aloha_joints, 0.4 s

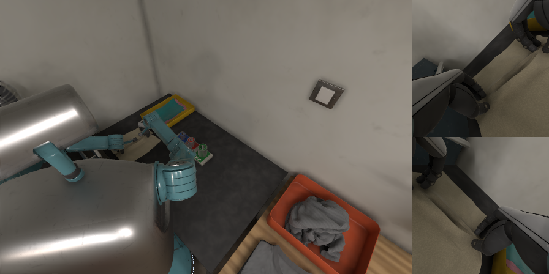R joints 52 6 -42 63 34 -58 -4, 611 -36 14, 1 0 -100, 80 60 1, 11, tips 15 35 123, 21 59 124, 4 63 125. L joints 76 18 -101 94 33 -93 120, 505 102 14, 3 1 -100, -81 -58 -3, 14, tips 15 -34 123, 21 -62 125, 4 -64 125. Torso joints 306. Base. Camera -204 -274 903, 64 -10 -76, -15 -99 1
[1.324, 0.320, -1.768, 1.640, 0.584, -1.621, 2.100, 0.14, 0.015, -0.034, 0.123, 0.021, -0.062, 0.125, 0.004, -0.064, 0.125, 0.911, 0.101, -0.741, 1.091, 0.596, -1.016, -0.062, 0.12, 0.015, 0.035, 0.123, 0.021, 0.059, 0.124, 0.004, 0.063, 0.125, 0.306, 0.000, 0.000, 0.000]

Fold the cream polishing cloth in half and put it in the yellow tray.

[1.320, 0.318, -1.771, 1.633, 0.583, -1.617, 2.100, 0.00, 0.016, -0.042, 0.121, 0.021, -0.055, 0.123, 0.004, -0.061, 0.124, 0.910, 0.098, -0.743, 1.078, 0.598, -1.012, -0.066, 0.00, 0.016, 0.041, 0.122, 0.021, 0.055, 0.123, 0.004, 0.061, 0.124, 0.305, 0.000, 0.000, 0.000]
